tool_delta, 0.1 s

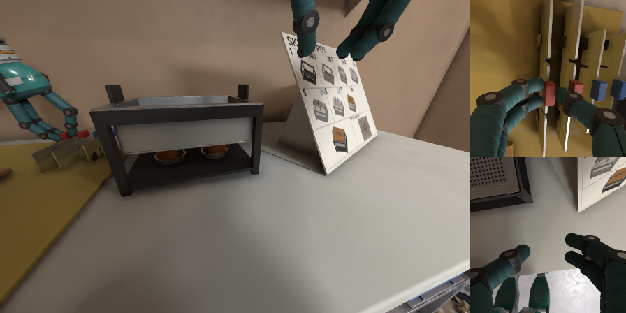R 107 -40 208, -4 98 19, 98 0 19, 40, tips 0 -29 145, 12 28 147, -12 28 147. L -420 112 374, 21 97 16, 94 -24 24, 11, tips 0 15 146, 12 -12 147, -12 -13 147. Base. Camera 175, 0 43 90, 100 0 0

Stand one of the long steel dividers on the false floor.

R500500500500500500499t500500500i500500500m500500500 L500500500500500500489t500488495i500506496m500509496 B500500500
